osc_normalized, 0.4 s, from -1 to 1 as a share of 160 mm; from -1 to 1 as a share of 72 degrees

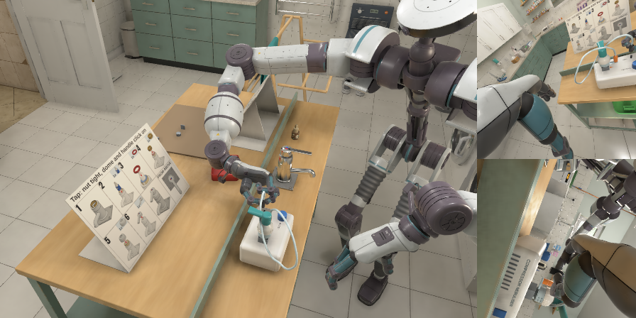R 675 -146 137, 54 82 -17, -83 56 7, 0, tips 24 44 132, 27 71 135, 9 56 79. L 753 229 231, 0 0 -100, -83 56 0, 119, tips 22 14 152, 30 -130 154, 6 -130 154. Base. Camera 1320 396 985, -55 -56 -62, -72 70 0

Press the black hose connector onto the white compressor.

[0.001, 0.032, -0.034, 0.000, 0.001, -0.004, 1.00, 0.000, 0.000, 0.000, 0.000, 0.000, 0.000, 0.000, 0.000, 0.000, 0.000, 0.000, 0.000, 0.000, 0.000, 0.000, -1.00, 0.000, 0.000, 0.000, 0.000, 0.000, 0.000, 0.000, 0.000, 0.000, 0.000, 0.000, 0.000]
